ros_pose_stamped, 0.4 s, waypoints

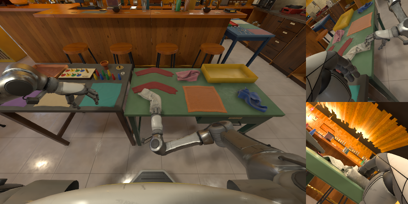R 532 -9 786, 77 0 -64, 64 0 77, 79, tips 11 3 134, 25 99 136, 7 99 136, -12 100 132. L 461 343 1000, 0 0 -100, -50 87 0, 69, tips 12 -8 134, 25 -94 135, 7 -93 135, -11 -94 131. Base. Head 0 50. Camera 131 2 1416, 64 0 -77, 0 -100 0
right_pose: {position: {x: 0.5320, y: -0.0092, z: 0.7857}, orientation: {x: 0.639, y: 0.640, z: 0.301, w: 0.302}}
right_gripper: {position: 0.0793}
right_thumb: {thumb_x: 0.0108, thumb_y: 0.0033, thumb_z: 0.1341}
right_index: {index_x: 0.0251, index_y: 0.0986, index_z: 0.1355}
right_middle: {middle_x: 0.0069, middle_y: 0.0991, middle_z: 0.1357}
right_ring: {ring_x: -0.0118, ring_y: 0.0996, ring_z: 0.1317}
left_pose: {position: {x: 0.4611, y: 0.3425, z: 0.9998}, orientation: {x: -0.256, y: 0.967, z: 0.001, w: 0.002}}
left_gripper: {position: 0.0692}
left_thumb: {thumb_x: 0.0116, thumb_y: -0.0081, thumb_z: 0.1341}
left_index: {index_x: 0.0250, index_y: -0.0937, index_z: 0.1355}
left_middle: {middle_x: 0.0066, middle_y: -0.0934, middle_z: 0.1354}
left_ring: {ring_x: -0.0115, ring_y: -0.0942, ring_z: 0.1314}
base: {forward: 0.0000, left: 0.0000, turn_left: 0.000}
head: {pan: -0.002, tilt: 0.871}

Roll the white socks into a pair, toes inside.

right_pose: {position: {x: 0.5157, y: -0.0086, z: 0.7796}, orientation: {x: 0.602, y: 0.602, z: 0.372, w: 0.369}}
right_gripper: {position: 0.0757}
right_thumb: {thumb_x: 0.0108, thumb_y: 0.0040, thumb_z: 0.1341}
right_index: {index_x: 0.0250, index_y: 0.0972, index_z: 0.1355}
right_middle: {middle_x: 0.0069, middle_y: 0.0981, middle_z: 0.1347}
right_ring: {ring_x: -0.0108, ring_y: 0.0984, ring_z: 0.1317}
left_pose: {position: {x: 0.4610, y: 0.3427, z: 0.9998}, orientation: {x: -0.256, y: 0.967, z: 0.001, w: 0.002}}
left_gripper: {position: 0.0693}
left_thumb: {thumb_x: 0.0114, thumb_y: -0.0077, thumb_z: 0.1340}
left_index: {index_x: 0.0250, index_y: -0.0941, index_z: 0.1355}
left_middle: {middle_x: 0.0065, middle_y: -0.0933, middle_z: 0.1355}
left_ring: {ring_x: -0.0114, ring_y: -0.0947, ring_z: 0.1313}
base: {forward: -0.0001, left: 0.0000, turn_left: 0.000}
